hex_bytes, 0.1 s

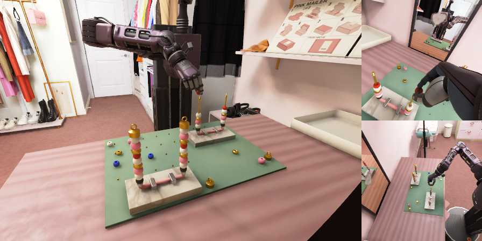R 66 155 607, 38 91 16, 39 0 -92, 6, tips 13 26 104, 14 51 106, 5 38 53, -8 36 48, -18 35 43. Base. Camera 370, 0 41 91, 100 -1 0

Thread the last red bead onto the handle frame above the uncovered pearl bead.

800800800800800800FFF800800800800800800800800800800800800800800800800800800
